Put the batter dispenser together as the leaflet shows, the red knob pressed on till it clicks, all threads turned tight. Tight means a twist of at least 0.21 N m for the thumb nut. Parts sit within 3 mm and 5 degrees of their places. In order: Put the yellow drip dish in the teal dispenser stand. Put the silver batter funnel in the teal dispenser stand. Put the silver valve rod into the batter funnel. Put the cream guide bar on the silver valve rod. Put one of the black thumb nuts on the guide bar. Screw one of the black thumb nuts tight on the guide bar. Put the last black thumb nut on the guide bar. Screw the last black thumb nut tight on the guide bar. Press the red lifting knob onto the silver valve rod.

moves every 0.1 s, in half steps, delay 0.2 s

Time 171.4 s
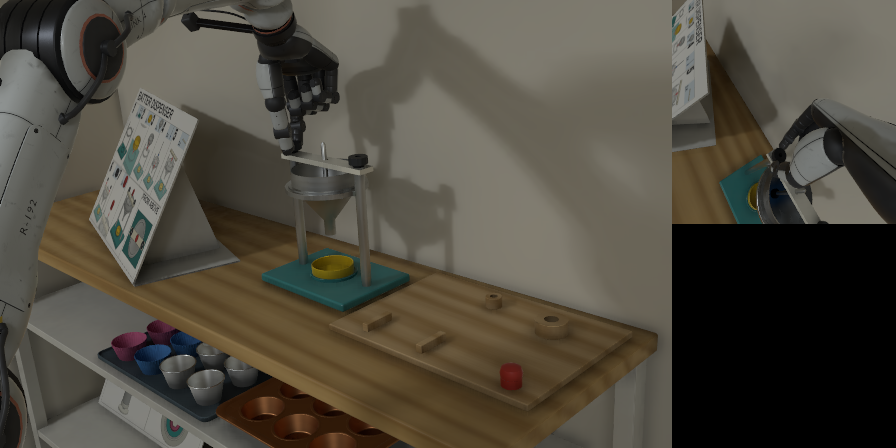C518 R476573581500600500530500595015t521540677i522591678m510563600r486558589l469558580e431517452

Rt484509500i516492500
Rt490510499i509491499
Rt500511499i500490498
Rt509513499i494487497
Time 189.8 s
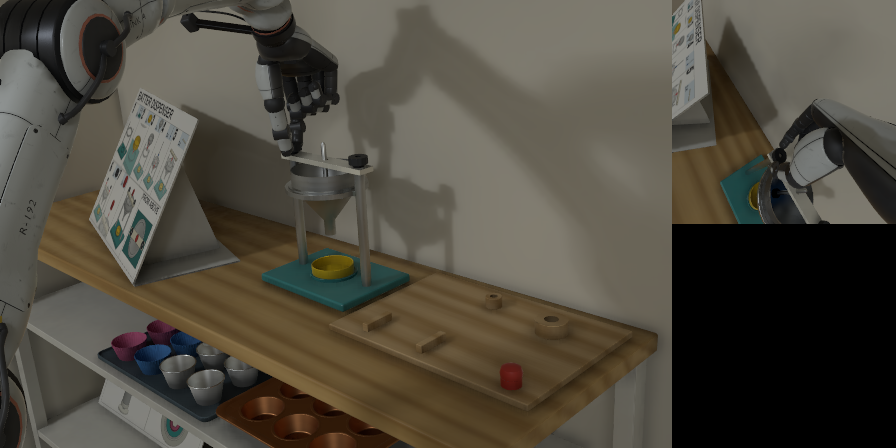C518 R476574581500600499531500595014t522541677i522591679m509562604r486557593l470556584e431517452

Rt501514496i502487496m500500497r500500498l500500498
R499500496t502524492i504478492m500499495r500500496l500500496
Rt502530490i504473490m500500495r500500496l501500496
Rt502528490i504473490m500500495r500500496l501501496
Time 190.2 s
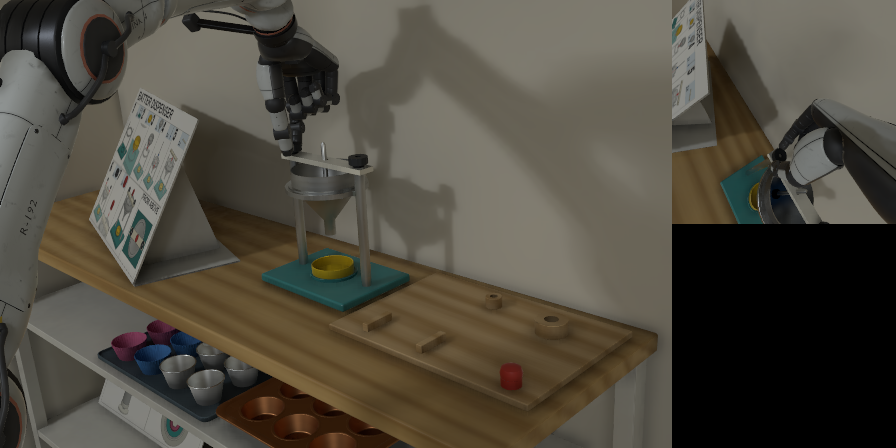C518 R476574581499600500530500595010t522544677i522588678m509562603r486557591l470556582e431517452

R499498498502508499500m500500496r500500496l501501496
R499498498502520499500m500500496r500501496
R500496497500526500500m500500496r500501496l500501497
R500496497499526498500m500500496r499501496l500501497
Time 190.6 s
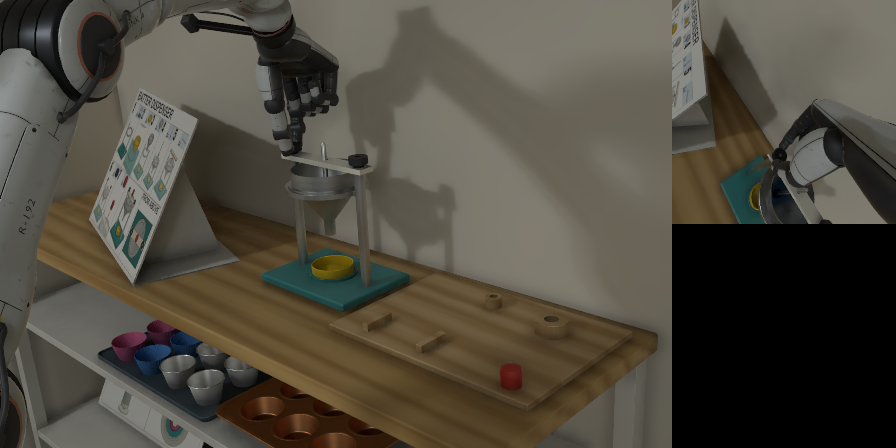C518 R476574581500600501537500593009t521544676i522588678m509562597r486557586l470557577e430516452

R500496497499528498500m500500496r499501496l500501497
R500496497500528500500m500500496l500501497
R500496497500526500500t507525492i504477492m500501496r500502498l500501498
R502496496499528498500t508526492m500501497r500502498l500501498
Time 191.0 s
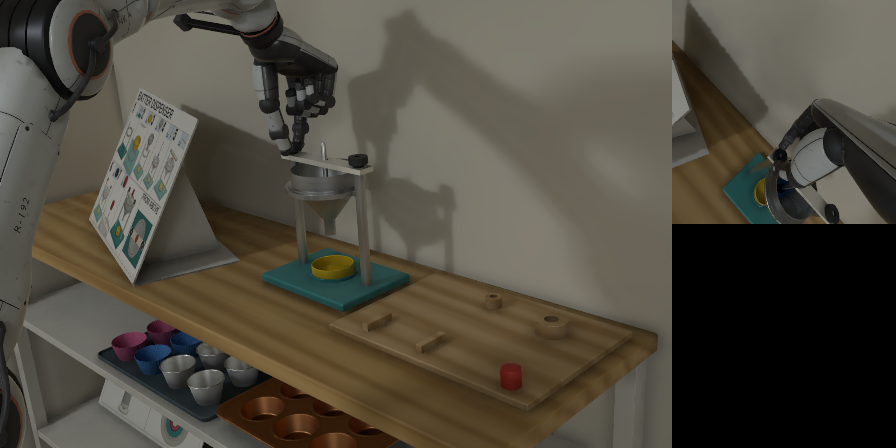C518 R476574581499600500553500585009t518544676i522587678m509563593r486558582l470558574e428516452

R501496494499528498500t509525492i503478492m500501498
R499496496499528498500t510527491i503476491r499502499
R499496496499522498500t510528491
R499496496499516498500t511528491
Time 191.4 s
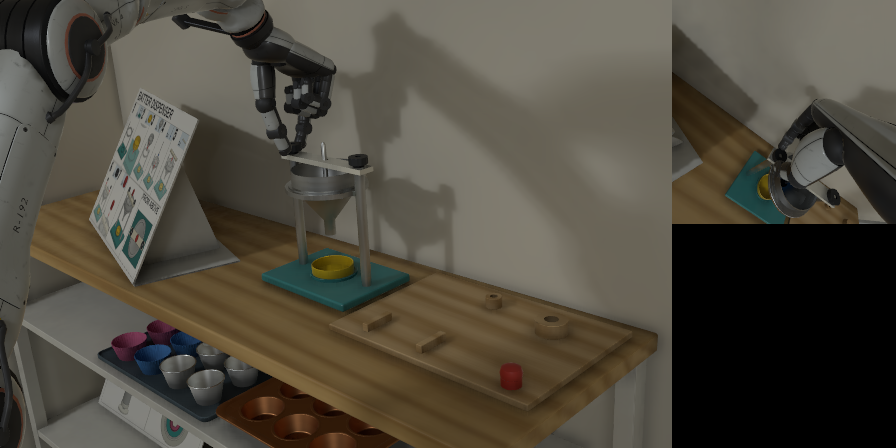C518 R476574581499600501571500570009t516545676i523586678m509564589r486560580l469559572e426517454

R499498496500496500500t513528491
hold
hold
hold
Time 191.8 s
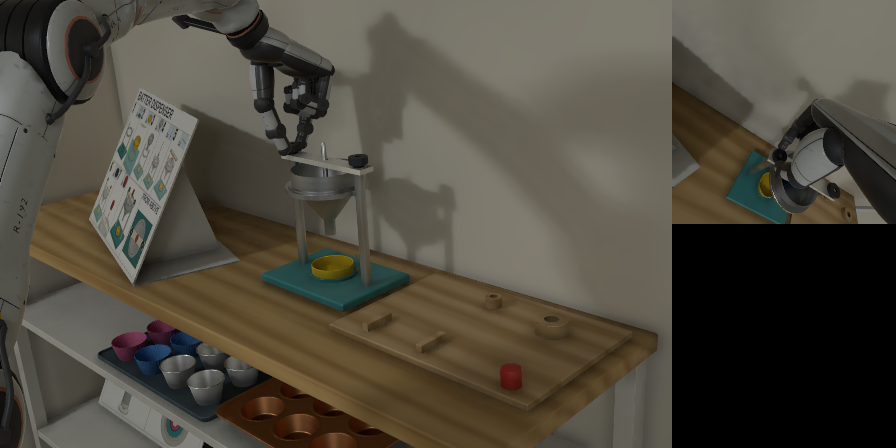C518 R476574581500600501572500569009t516545676i523586678m509564589r485561579l469559572e426517455

hold
R498496497500508500500t514528491
R499496498500516500500
hold
hold
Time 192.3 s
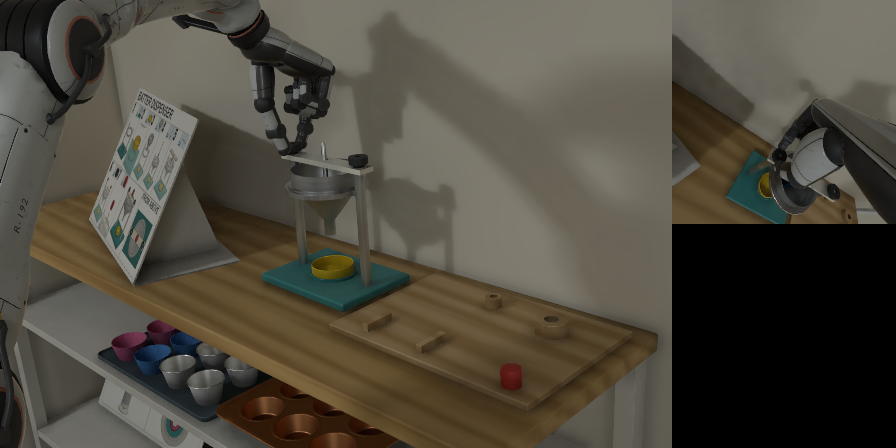C518 R476574581499600501574500567009t516545676i523586678m509564589r485561579l469559572e425518455

R499496496t516528491i502477492
hold
hold
Rt517529491i504477492
